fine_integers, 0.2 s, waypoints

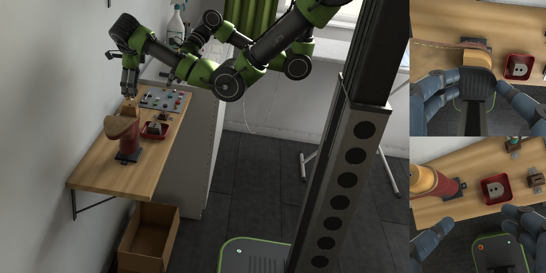R 500 -112 1051, 38 11 -92, -17 -97 -18, 60, tips 0 -39 146, 12 37 146, -12 38 147. L 617 13 1050, 0 -1 -100, -2 -100 1, 41, tips 0 30 145, 12 -28 146, -12 -28 146. Camera 279 1272 1674, 5 -86 -52, -99 -12 10
49966,-11248,105149,-29218,3094,-5663,5965,0,-3902,14567,1151,3749,14648,-1152,3796,14675,61735,1261,105045,31315,-330,15,4056,0,2951,14450,1151,-2812,14569,-1152,-2818,14582

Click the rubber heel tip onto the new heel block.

49860,-11212,105183,-29230,3092,-5660,5998,0,-3951,14568,1152,3784,14652,-1151,3855,14679,61840,1221,103671,31578,-361,-4,2587,0,378,13615,1152,-448,13710,-1151,-582,13817
